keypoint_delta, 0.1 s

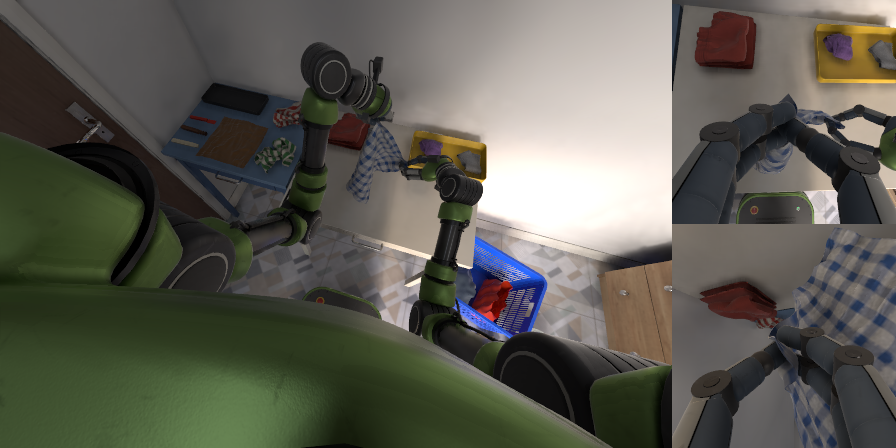R 232 622 479, -59 60 55, -64 7 -76, 0, tips 0 -3 145, 12 3 147, -12 3 147. L 105 436 492, 26 82 52, 93 -7 -37, 0, tips 0 4 144, 12 0 146, -12 -3 147. Base. Camera 1610, 0 92 39, 100 0 0

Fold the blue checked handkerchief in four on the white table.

R509471512517519495512520488t500529480i500475485m500475486 L494500520501504495492504497t500472481i500524485m500524485
